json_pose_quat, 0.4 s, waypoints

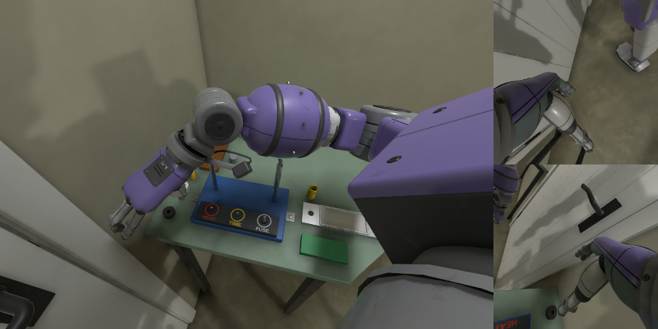R 410 -60 928, 29 18 -94, -6 98 17, 96, tips 15 -12 123, 23 105 124, 6 107 125, -10 40 66. L -34 331 403, -62 17 -76, -78 -7 62, 96, tips 15 12 123, 21 -106 124, 4 -106 125, -13 -107 122. Base. Head -42 50. Camera 144 -51 1308, 48 -43 -77, -67 -74 0
{"right": {"position": [0.410, -0.060, 0.928], "rotation": [0.149, -0.017, 0.985, 0.088], "gripper": 0.096, "thumb": [0.015, -0.012, 0.123], "index": [0.023, 0.105, 0.124], "middle": [0.006, 0.107, 0.125], "ring": [-0.010, 0.040, 0.066]}, "left": {"position": [-0.034, 0.331, 0.403], "rotation": [0.167, 0.667, -0.661, -0.300], "gripper": 0.096, "thumb": [0.015, 0.012, 0.123], "index": [0.021, -0.106, 0.124], "middle": [0.004, -0.106, 0.125], "ring": [-0.013, -0.107, 0.122]}, "base": [0.000, 0.000, 0.000], "head": [-0.732, 0.872]}

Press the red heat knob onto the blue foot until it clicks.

{"right": {"position": [0.438, -0.119, 1.000], "rotation": [0.147, 0.096, 0.983, 0.052], "gripper": 0.067, "thumb": [0.015, 0.009, 0.125], "index": [0.023, 0.086, 0.126], "middle": [0.006, 0.089, 0.125], "ring": [-0.010, 0.040, 0.065]}, "left": {"position": [-0.034, 0.331, 0.404]}}
